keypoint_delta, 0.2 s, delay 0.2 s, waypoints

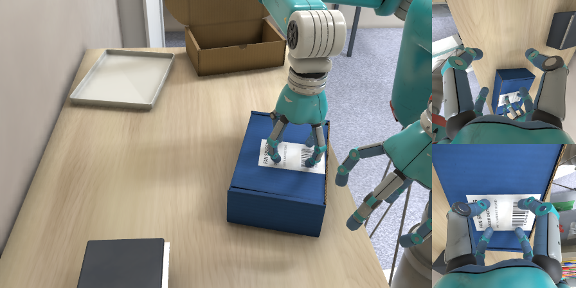R 138 482 614, -4 100 1, 57 3 -82, 63, tips 0 -38 123, 38 0 123, 0 38 123, -38 0 124. L 201 405 396, -38 93 2, -68 -26 -68, 90, tips 0 51 124, 51 0 123, 0 -51 123, -52 0 124. Base. Camera 573, 0 61 79, 100 0 0

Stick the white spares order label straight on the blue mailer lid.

R499511500503500496499500504t500500500i500500500m500500501r500500499 L499501500497499497503501503t500500500i500500500m500500500r500500500 B500500500
